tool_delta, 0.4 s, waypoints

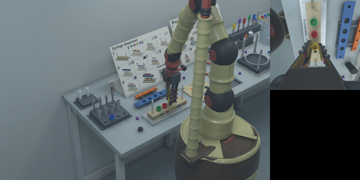R 182 1379 1795, 0 100 0, -59 0 80, 24. Base. Camera 1460, 0 59 81, 100 1 0

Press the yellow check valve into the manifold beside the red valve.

R500500518500500500476 B500500500
